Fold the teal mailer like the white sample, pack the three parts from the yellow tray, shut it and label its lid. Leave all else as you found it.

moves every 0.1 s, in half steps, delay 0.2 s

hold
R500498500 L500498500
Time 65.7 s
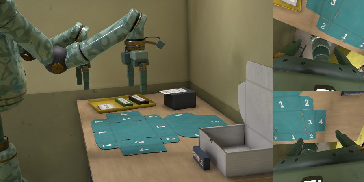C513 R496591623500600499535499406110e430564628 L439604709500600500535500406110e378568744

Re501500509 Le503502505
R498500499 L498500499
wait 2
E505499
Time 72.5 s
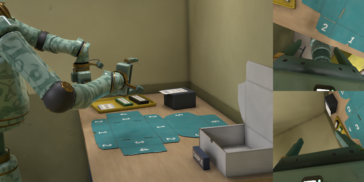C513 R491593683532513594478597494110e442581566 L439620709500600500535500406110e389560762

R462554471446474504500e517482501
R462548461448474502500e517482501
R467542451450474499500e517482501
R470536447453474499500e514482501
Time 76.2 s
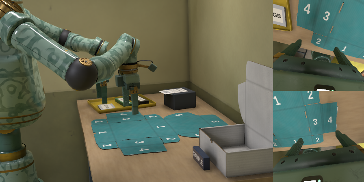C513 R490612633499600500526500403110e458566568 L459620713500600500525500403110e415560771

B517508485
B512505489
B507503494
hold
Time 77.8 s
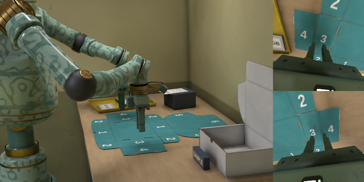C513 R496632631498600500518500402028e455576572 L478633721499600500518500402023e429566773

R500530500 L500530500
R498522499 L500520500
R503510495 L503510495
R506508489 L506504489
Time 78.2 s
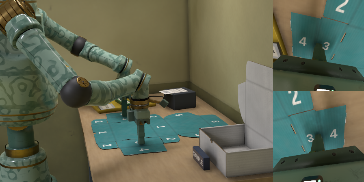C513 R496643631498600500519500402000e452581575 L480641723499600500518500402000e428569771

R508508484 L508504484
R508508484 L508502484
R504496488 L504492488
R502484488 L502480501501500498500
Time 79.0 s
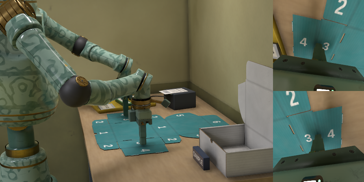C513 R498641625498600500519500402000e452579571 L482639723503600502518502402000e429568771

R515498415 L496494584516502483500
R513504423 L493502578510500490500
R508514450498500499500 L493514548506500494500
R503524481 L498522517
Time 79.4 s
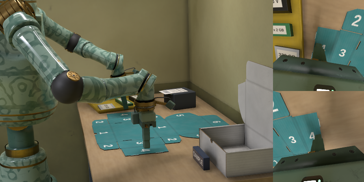C513 R501639608498600500519500402000e448574561 L481637741518597515517512402000e419565781

R501528498 L499526502
R500522500 L500522500
R499510502 L500512500
hold
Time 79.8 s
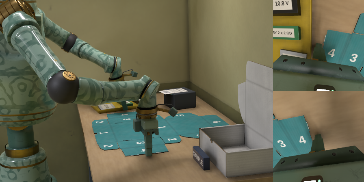C513 R502644602498600499519500402000e447574560 L480641747521596517518513403000e416566783

hold
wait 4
R497504514 L501502494
R494502524 L504502488
R494502528 L504502484
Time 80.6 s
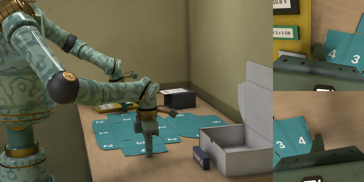C513 R502644602498600499519500402000e447574560 L480642748521596517518514403000e416566783

R496500520 L504500484
R497492514 L504492488496500500500
R498482508 L502482492494500499500
R498474508 L500474491492500498500
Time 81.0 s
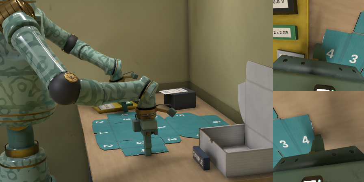C513 R502644606498600499519499402000e447575561 L481642746521596518518514403000e417567781

R496470512502500501500 L501470489488500496500
R496468516 L502468483486500497500
R495470522 L504470480486500497500
R495472527 L504472475488500498500
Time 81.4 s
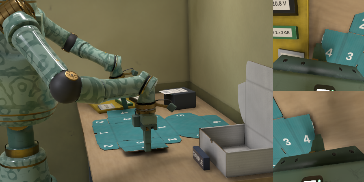C513 R502640606498600498519499402000e448573560 L481638745522597513518509402000e416565784

R492476528 L503476472489500499500
R494480528 L503480472491502500500
R493490526 L504488475494502499500
R497508510 L500508491
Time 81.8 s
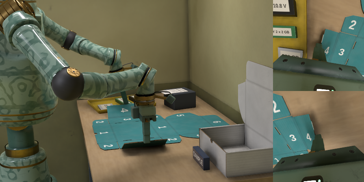C513 R501633609498600498518498402000e450571561 L482632742523597507519502402000e416563785

R500524491 L496524512
R503516481 L493516521
R508496484 L499498520496500503500
R534486513 L528490499495500513500
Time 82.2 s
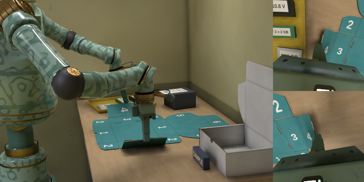C513 R501634609499600498518498402000e450571560 L482632742523597505518501402000e415563785

R559492547 L561494474495500527500
R574502569 L581502459495500531500
R576510570 L582512460495500527500
R569522566 L579522463496500516500
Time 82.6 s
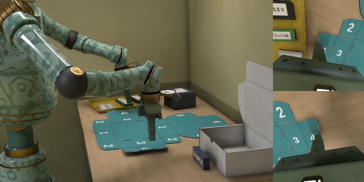C513 R508633612498600499519500402000e454572566 L487631742514599502518500402000e422562781

R562530562 L571528468499500506500
R538522538 L546522481
hold
R500498500
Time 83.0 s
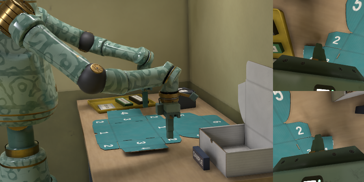C513 R523637626497600499519500402000e465573586 L504636733499600499518499402000e439564762

hold
L497500501500500500500
L500500500
R500500500
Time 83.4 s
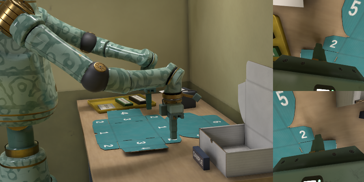C513 R524638628498600499519499402000e466573589 L506637733500600499518499402000e441564759

hold
hold
hold
R501518503 L501516498
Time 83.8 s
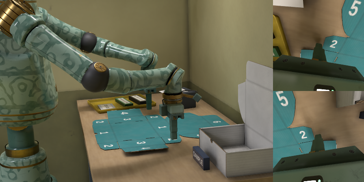C513 R525638628498600499519500402000e466573589 L506637733499600499518499402000e441564759

R502532505 L500532496
R500532504 L499532493
R499522506 L501522494
R496510507 L500510491
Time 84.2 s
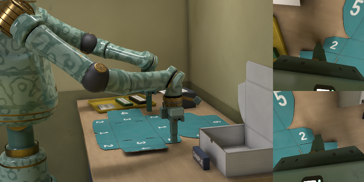C513 R525642629498600499519500402000e466573591 L506640732499600499518499402000e441565757

R497504510 L500502491
R498504512 L501502489
R497502514502500501500 L502500488
R496494512 L503492490
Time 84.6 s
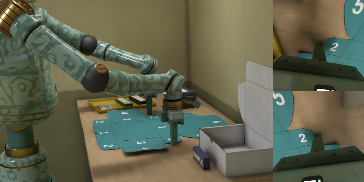C513 R525644629499600499519499402000e465574593 L506643731500600500518500402000e442566755

R497484510 L503482495
R498470512 L501470489
R495460518 L500460482
R493454526 L503454472
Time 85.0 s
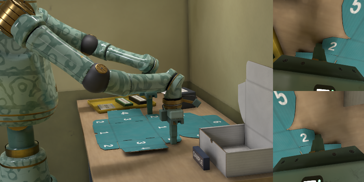C513 R525643631498600498518499402000e466574593 L507642730499600500518500402000e442566755

R493458530 L506460467
R499492511 L501492489
R504532484 L496530516
R505554473 L495554527
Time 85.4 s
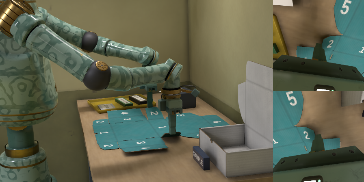C513 R524634633499600498518498402000e467572592 L507633727499600501518501402000e443563756

R503550481 L496550520
R500530496 L497532505
R497510510 L499510488
R495494513 L503494486
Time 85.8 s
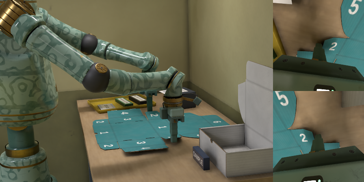C513 R525643630498600499519500402000e466574593 L507641731499600499518500402000e442566755

R496486512504500500500 L502484488498498499500
R496476516519500503500 L501476485481498497500
R496468520537500506500 L502470479463500494500
R494464528545500508500 L503466472453500491500e476500541
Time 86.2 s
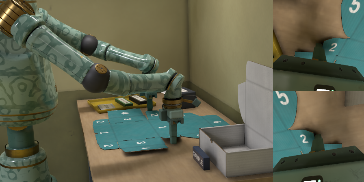C513 R524643631498600500518500402000e465574593 L507641729499600499518499402000e442566754

R492462532544500507500 L506462467457500491500
R492462541520500504500 L508462459480500496500
R492466545494500499500 L509466453506500501500
R489472555475500496500 L511472445525500504500
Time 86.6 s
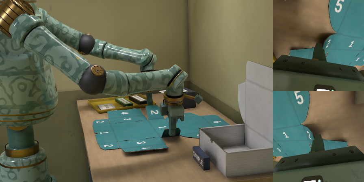C513 R523636637493596529517529406000e464575588 L508634724505595470517470406000e438566762

R487486559464500495500 L510484442535500507500
R489500560461500493500 L511500440539500507500
R490512558467500494500 L512514443535500507500
R489526551480500496500 L511526449520500504500
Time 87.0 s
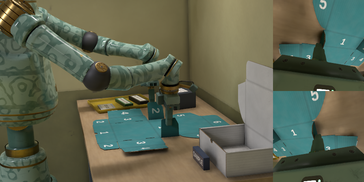C513 R521630648495599515518516403000e467572595 L510629713502599483518483403000e444562754

R490536544 L509534457507500499500
R492538532 L505538469
R495538522 L502538479
R496530512 L499530488
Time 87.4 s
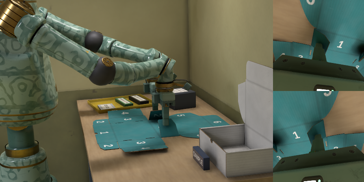C513 R519635659498600499518499402000e468572609 L512634702499600499518500402000e450562736

R498516504 L500516496
R500478491 L498478508
R503444477 L495444522
R507438456 L493438544
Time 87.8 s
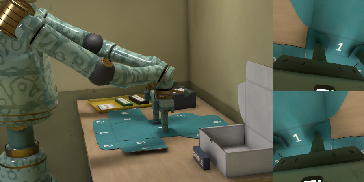C513 R519641662498600499518500402000e467573614 L513640699499600499518499402000e450563729

R511452440 L487452559
R514470426 L484470573
R509482419 L478484579
R479492416 L451492571e464496589
